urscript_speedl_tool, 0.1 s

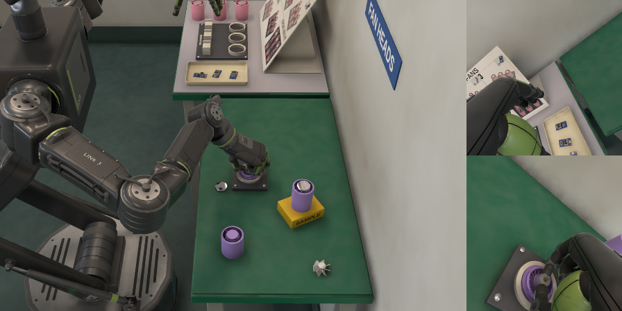R 42 931 923, 2 100 0, 100 -2 -3, 4, tips 18 32 107, 18 57 108, 6 45 63, -10 43 56, -22 42 51. L -105 679 1309, 0 100 0, -100 0 -3, 96, tips 15 12 123, 21 -106 124, 4 -106 125, -13 -107 122, -28 -104 102. Camera 952, 0 69 73, 100 0 0

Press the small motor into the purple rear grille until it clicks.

speedl(in_tool([0.001, 0.000, 0.000, 0.00, 0.00, 0.00]), a=5) # right
rq_move(255) # right
set_thumb([0.003, 0.010, -0.009]) # right
set_index([0.000, 0.000, 0.000]) # right
set_middle([0.000, 0.000, 0.000]) # right
set_ring([0.000, 0.000, 0.000]) # right
set_little([0.000, 0.000, 0.000]) # right
speedl(in_tool([-0.001, 0.000, 0.000, 0.00, 0.00, 0.00]), a=5) # left
rq_move(0) # left
set_thumb([0.000, 0.000, 0.000]) # left
set_index([0.000, 0.000, 0.000]) # left
set_middle([0.000, 0.000, 0.000]) # left
set_ring([0.000, 0.000, 0.000]) # left
set_little([0.000, 0.000, 0.000]) # left
